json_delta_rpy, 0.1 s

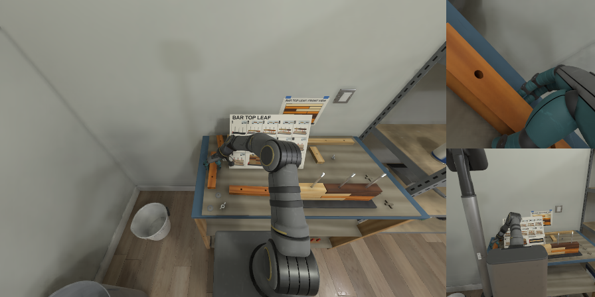R 509 214 28, 0 0 -100, 2 100 0, 54, tips 13 6 104, 18 72 106, 4 72 105. Base. Head 0 47. Camera 20 159 712, 68 0 -73, 0 -100 0

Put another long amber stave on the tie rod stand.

{"arm": {"grip": 0.51, "thumb": {"thumb_x": 0.0, "thumb_y": 5.0, "thumb_z": 0.0}, "index": {"index_x": 0.0, "index_y": -6.0, "index_z": 0.0}, "middle": {"middle_x": 0.0, "middle_y": -5.0, "middle_z": 0.0}}}
